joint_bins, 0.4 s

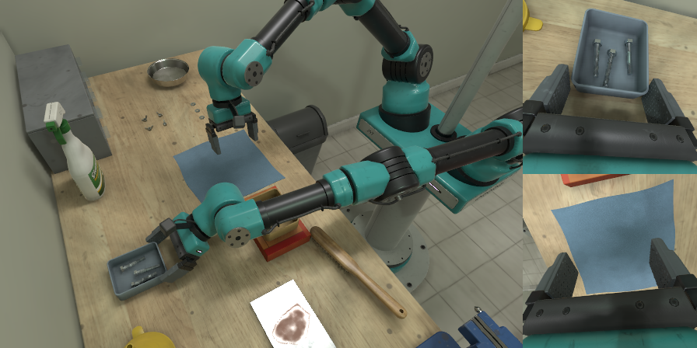R joints -13 45 71 -4 65 -74, 732 -130 136, 1 29 -96, 100 -2 1, 94. L joints -8 83 16 143 -25 21, 1001 26 31, 87 -3 -50, -3 -100 1, 94. Camera 1002 437 732, -35 -56 -76, -86 51 2

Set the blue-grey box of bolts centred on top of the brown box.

128 128 128 128 128 128 254 129 140 104 143 119 111 255
